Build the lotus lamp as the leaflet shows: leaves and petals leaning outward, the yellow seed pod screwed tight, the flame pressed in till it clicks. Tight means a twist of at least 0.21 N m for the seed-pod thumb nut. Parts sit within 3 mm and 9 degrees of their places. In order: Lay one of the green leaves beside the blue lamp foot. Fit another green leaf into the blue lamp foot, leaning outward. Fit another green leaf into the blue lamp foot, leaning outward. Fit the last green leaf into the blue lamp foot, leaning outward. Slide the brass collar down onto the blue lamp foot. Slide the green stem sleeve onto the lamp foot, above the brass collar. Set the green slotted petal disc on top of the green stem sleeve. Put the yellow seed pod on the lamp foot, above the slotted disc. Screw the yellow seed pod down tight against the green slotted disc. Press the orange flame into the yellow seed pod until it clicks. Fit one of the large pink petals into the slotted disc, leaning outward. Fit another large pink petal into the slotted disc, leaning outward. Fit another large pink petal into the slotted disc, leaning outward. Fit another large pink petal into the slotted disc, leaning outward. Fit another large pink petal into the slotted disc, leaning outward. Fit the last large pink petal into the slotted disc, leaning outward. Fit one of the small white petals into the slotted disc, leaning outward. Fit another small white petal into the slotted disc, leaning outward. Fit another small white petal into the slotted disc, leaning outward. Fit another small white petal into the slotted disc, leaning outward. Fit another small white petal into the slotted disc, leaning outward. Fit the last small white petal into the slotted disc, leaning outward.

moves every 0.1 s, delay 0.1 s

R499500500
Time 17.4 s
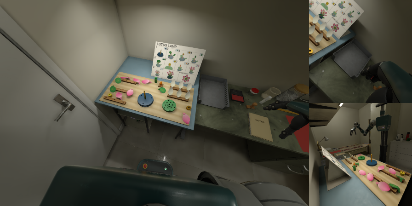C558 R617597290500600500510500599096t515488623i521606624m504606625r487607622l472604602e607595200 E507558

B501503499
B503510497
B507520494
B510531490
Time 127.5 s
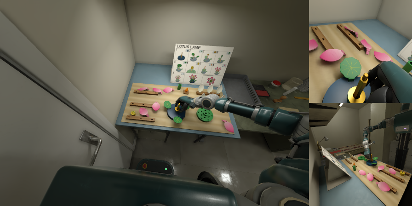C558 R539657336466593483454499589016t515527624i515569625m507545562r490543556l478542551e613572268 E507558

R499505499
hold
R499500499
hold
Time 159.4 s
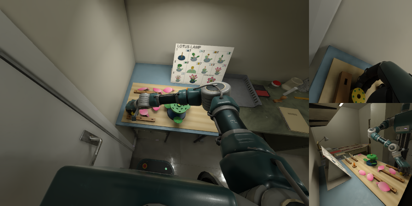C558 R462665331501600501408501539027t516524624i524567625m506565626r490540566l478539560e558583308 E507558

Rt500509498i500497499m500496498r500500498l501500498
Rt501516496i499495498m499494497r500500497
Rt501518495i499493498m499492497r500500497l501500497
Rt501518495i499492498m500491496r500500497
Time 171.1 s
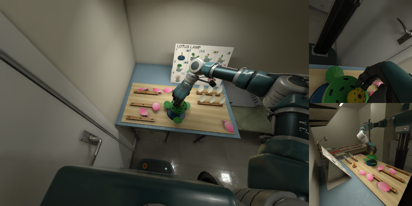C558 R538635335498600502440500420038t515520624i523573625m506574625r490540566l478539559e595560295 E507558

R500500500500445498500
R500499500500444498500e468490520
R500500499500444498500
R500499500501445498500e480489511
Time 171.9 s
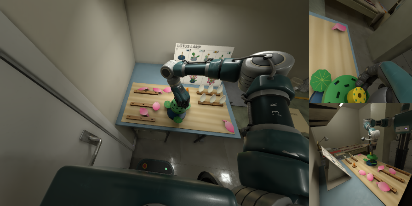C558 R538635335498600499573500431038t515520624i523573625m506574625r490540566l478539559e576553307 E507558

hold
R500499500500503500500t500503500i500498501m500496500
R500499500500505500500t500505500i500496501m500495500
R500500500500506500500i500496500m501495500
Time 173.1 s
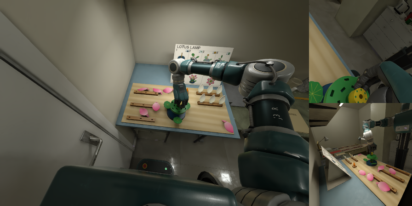C558 R538636335499600500519500402024t515527624i524565626m507567626r490540565l479539558e580558305 E507558

R499499499501555501500t501511497m500492497r500500497e533504478
R499499500501555501500t501512497i499493498m500491497l501501498
R499499500501555500500r500500497l500500498e536499470
R499499500501555500500t500512497l500500498
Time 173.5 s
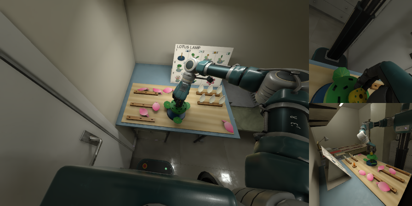C558 R538636335499600501442500418023t516528624i524565625m506567625r490540561l479539555e593559296 E507558

R499499500501555501500r500501497l500500498e534495465
R499499500502555501500
R499499500502553500500e525486469
R499499500501543500500r500501498l500501499
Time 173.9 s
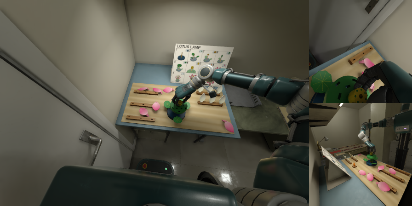C558 R538635335501600501401501486023t516528624i524565625m506567625r490541558l479540553e607556282 E507558

R499499500501533500500
R500499500501528500500e502475495
R500499500501526500500r499501499l500501499
R500499500501524499500e497478501
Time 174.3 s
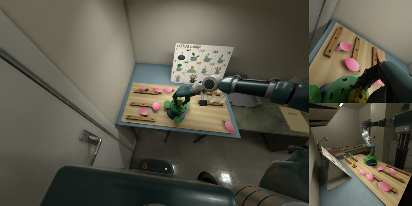C558 R538635335501600500408500540023t516528624i524565625m506567626r490541557l478541552e611548277 E507558

R499499499501522499500e502495497
R499500499501521499500e508513491
R500500500501521500500
R500499500501523500500
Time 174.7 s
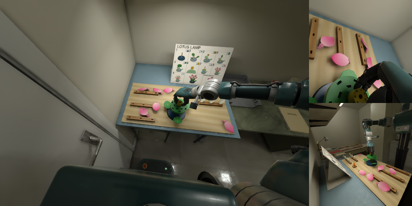C558 R538636335501600500426501568023t516528624i524565625m506567626r490542556l478541551e612546275 E507558

R500500499500529499500
R500500500500537499500
R500499500501543499500
R499499500501549499500t498512497m500492497r500501500e485519522
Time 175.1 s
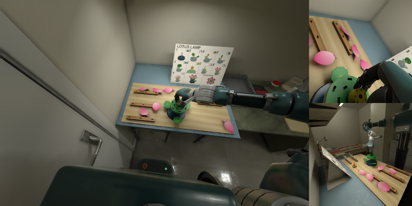C558 R538636335501600499461501592023t516528624i524565625m506567626r490542556l478541551e613556274 E507558

R499500500500553500500
R499500500500555500500e469518536
R500500499500556499500
R500500499500556499500e464517533
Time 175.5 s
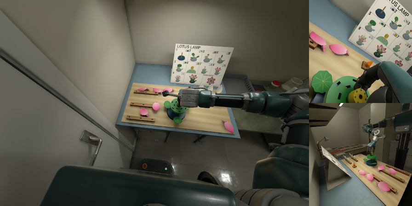C558 R538636335500600499535501594023t515527624i524564625m507566625r490543556l478541551e604564285 E507558

R500500498500555499500e465512529
R500500498499555499500e465496529
R500500498499555499500e466482528
R499500498500554499500e470473524
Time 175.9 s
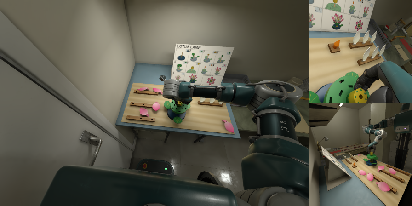C558 R538636335499600498592502539023t514527624i524564625m507566625r490543556l478541551e589568298 E507558

R499499498500548499500t501513496e475475518
R499499498500528500500
R498499499500509500500
hold
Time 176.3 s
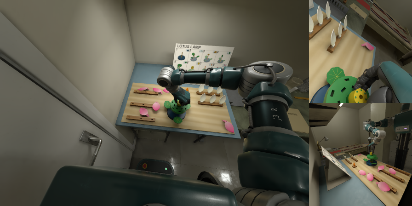C558 R538636335500600499597500475023t514527624i524564625m507567625r490543556l478541551e580559305 E507558

hold
R498499498500498500500t501509498i499497499m499495498e499493501
R498499498500495500500t500502500i500499500m500499500e497491502
R498499499500489500500t500499500i500501500m500501500e499488501
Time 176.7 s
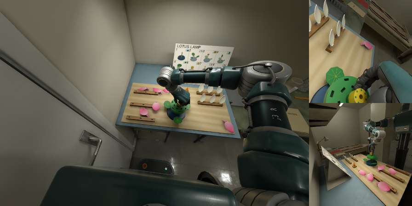C558 R538636335500600499597500475023t515527624i524564625m507567625r490543556l478541551e579558305 E507558

R498499498500482500500t499498500i500501500m500501500
R499500498500473500500t499498500i500501500m500502500e505488498
R499500499500465500500t499498500i500502500m500503500
R499499499500456500500t500495500i500507500m500505500r500499502l500499501
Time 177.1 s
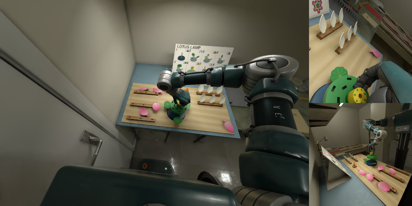C558 R538636335500600498600500500028t515525624i524567626m507569626r490543556l478541551e580554305 E507558

R499499499500449500500t500495500r500500504l501497503
R499499499500445500500t500497500r500499503l501498505
R498499499500444500500r500498506
R498499498500445500500r500498505e542498466
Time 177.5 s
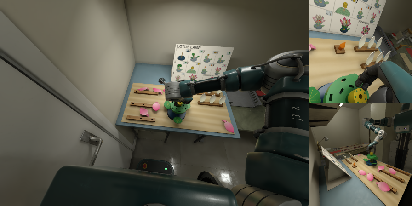C558 R538636335501600498575501566038t515520624i524573626m507573626r490542559l479539554e589548300 E507558

R499499498500445500500r500499505l500500502e545509458
R500500498500445500500r500500502e543508455
R500499499501445500500r500500502l500500502
R499499500500446501500e516479476
